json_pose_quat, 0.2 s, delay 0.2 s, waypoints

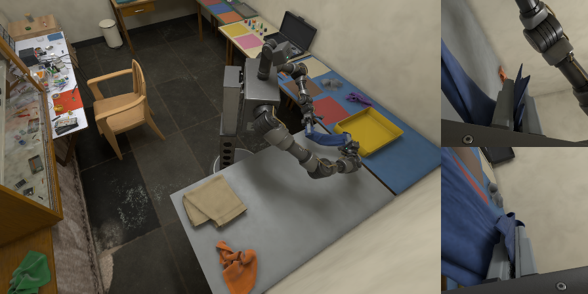R 664 -75 934, 11 99 0, 18 -2 98, 4. L 410 -76 950, -12 -99 0, -45 5 89, 4. Base. Camera -115 -977 2038, -3 56 -83, 100 7 1
{"right": {"position": [0.664, -0.075, 0.934], "rotation": [0.027, -0.104, -0.698, -0.708], "gripper": 0.004}, "left": {"position": [0.410, -0.076, 0.950], "rotation": [0.695, 0.678, -0.205, 0.125], "gripper": 0.004}, "base": [0.000, 0.000, 0.000]}

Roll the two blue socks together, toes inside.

{"right": {"position": [0.664, -0.077, 0.934], "rotation": [0.026, -0.103, -0.698, -0.708]}, "left": {"position": [0.416, -0.077, 0.950], "rotation": [0.705, 0.701, -0.103, 0.020], "gripper": 0.005}, "base": [0.000, 0.000, 0.001]}
